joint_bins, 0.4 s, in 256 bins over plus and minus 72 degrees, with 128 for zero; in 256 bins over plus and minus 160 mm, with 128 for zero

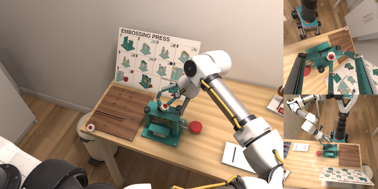R joints 81 58 -71 115 111 -79 12, 504 -126 197, -10 51 -85, 73 62 29, 27, tips 0 -18 197, 18 12 198, -17 11 198. Torso joints 374. Base. Camera -16 -380 936, 55 37 -75, 47 -88 -9

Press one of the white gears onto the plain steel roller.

109 136 137 89 161 124 64 71 128 128 128 128 128 128 128 128 128 127 128 128 128
